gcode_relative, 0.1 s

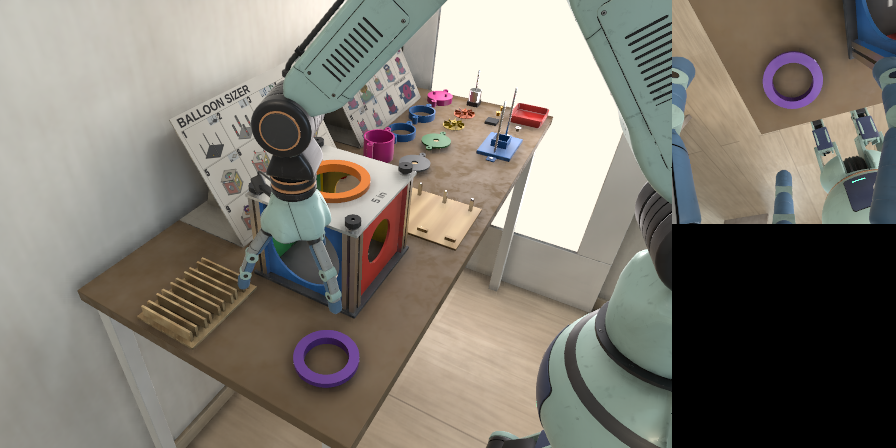R 428 121 185, 0 0 -100, -76 -65 0, 142, tips 0 -82 147, 71 41 147, -71 41 146. Base. Camera 101 562 690, 41 -68 -60, -86 -51 0

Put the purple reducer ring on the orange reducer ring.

G91 G1 X-7.7 Y0.3 Z-23.1
